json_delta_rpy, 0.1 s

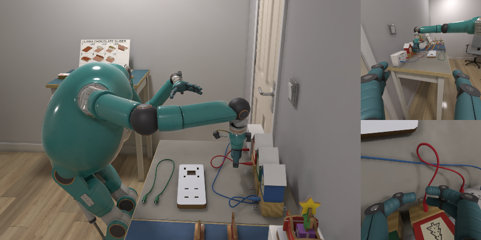R 591 -332 48, 4 29 -96, 15 95 29, 16, tips 0 -17 130, 12 16 130, -12 17 131. L 404 185 147, 25 -97 -7, -96 -24 -13, 126, tips 0 75 145, 12 -74 147, -12 -74 147. Base. Camera 430 -1385 623, -3 93 -37, 100 3 -2

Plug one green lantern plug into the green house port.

{"right": {"position": {"x": -14.7, "y": -5.9, "z": 3.6}, "rotation": {"roll": -0.3, "pitch": 0.1, "yaw": 8.9}}}
